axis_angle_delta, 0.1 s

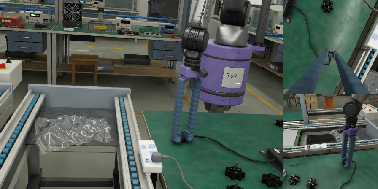R 571 -424 25, 0 0 -100, 21 -98 0, 28. Camera 1755 -883 613, -93 21 -32, 19 98 8

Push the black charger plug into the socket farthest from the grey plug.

position: 0.3 0.1 1.1; rotation: -0.07 0.06 -1.00 0.5; gripper: 0.1
